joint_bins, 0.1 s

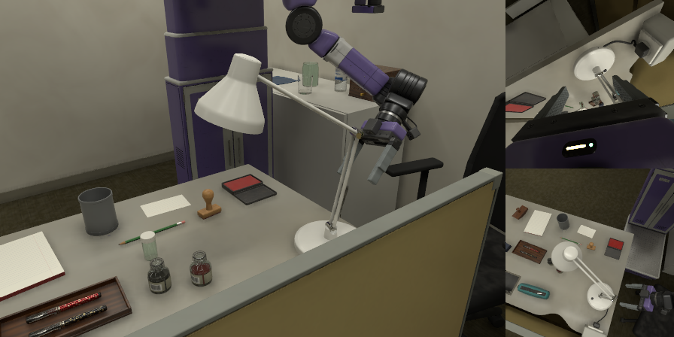R joints -50 51 80 113 -78 -72 48, 777 -214 134, 8 -70 -70, 97 -10 22, 100. Torso joints 378. Camera 1369 -900 553, -77 49 -41, 55 83 -3

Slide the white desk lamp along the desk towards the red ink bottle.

128 123 129 126 133 130 116 232 128
